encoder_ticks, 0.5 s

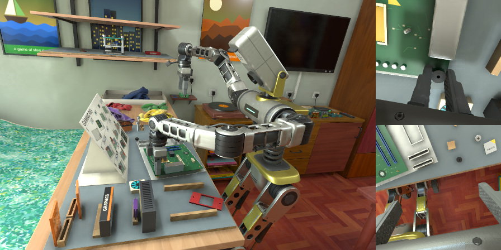R joints -13 128 35 104 -50 95 -148, 358 -309 308, 0 0 -100, 0 -100 0, 110. L joints 89 16 -94 71 -89 85 59, 524 63 54, 0 0 -100, -8 100 0, 19. Torso joints 399. Base. Camera 614 822 558, -24 -90 -36, -97 23 8
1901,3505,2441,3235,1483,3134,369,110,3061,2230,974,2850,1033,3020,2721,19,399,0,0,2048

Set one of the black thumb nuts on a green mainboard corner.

1901,3505,2441,3235,1483,3135,369,110,3056,2229,979,2853,1025,3022,1936,0,398,0,0,2048
